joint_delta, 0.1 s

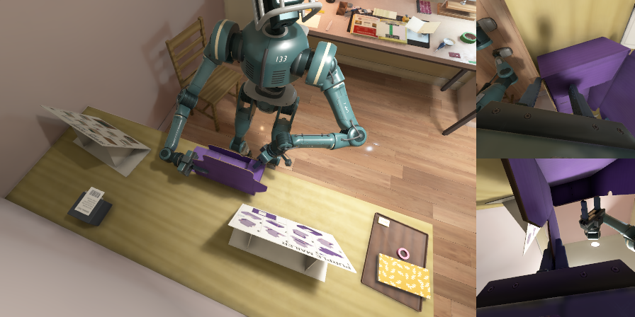R joints 43 24 -38 47 135 -82 78, 549 -108 121, 1 100 2, -100 1 0, 3. L joints 46 45 -63 119 60 -72 128, 407 99 75, 19 -37 -91, 87 -37 34, 53. Torso joints 434. Base. Camera 854 187 1007, -41 -18 -89, -38 93 -2

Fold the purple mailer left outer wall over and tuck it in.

R500501497502496503503498 L519470449517415430519497
